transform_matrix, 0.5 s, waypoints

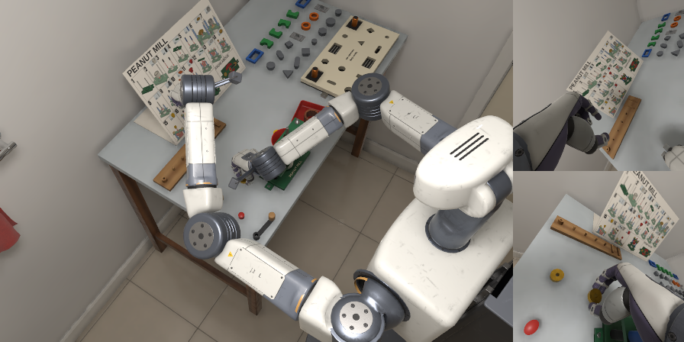R 598 6 60, 0 0 -100, 99 -17 0, 24, tips 15 28 124, 23 67 125, 6 66 125, -10 41 56, -22 41 51. L 728 43 303, 0 0 -100, -94 33 0, 15, tips 15 -25 125, 15 -68 125, 6 -43 74, -10 -40 66, -21 -40 59. Base. Camera 45 480 1268, 38 -36 -85, -71 -70 -2
right matrix: 0.166 0.986 -0.003 0.598 0.986 -0.166 0.000 0.006 -0.001 -0.003 -1.000 0.060; gripper: 0.024; thumb: 0.015 0.028 0.124; index: 0.023 0.067 0.125; middle: 0.006 0.066 0.125; ring: -0.010 0.041 0.056; little: -0.022 0.041 0.051
left matrix: -0.331 -0.944 0.004 0.728 -0.944 0.331 0.005 0.043 -0.006 -0.002 -1.000 0.303; gripper: 0.015; thumb: 0.015 -0.025 0.125; index: 0.015 -0.068 0.125; middle: 0.006 -0.043 0.074; ring: -0.010 -0.040 0.066; little: -0.021 -0.040 0.059
base: 0.000 0.000 0.000

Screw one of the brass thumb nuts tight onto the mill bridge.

right matrix: -0.212 0.977 -0.001 0.596 0.977 0.212 -0.004 -0.003 -0.003 -0.002 -1.000 0.117; gripper: 0.008; thumb: 0.016 0.043 0.120; index: 0.023 0.059 0.123; middle: 0.006 0.060 0.123; ring: -0.011 0.043 0.056; little: -0.022 0.042 0.051
left gripper: 0.016; thumb: 0.015 -0.026 0.125; index: 0.015 -0.069 0.125; middle: 0.006 -0.044 0.074
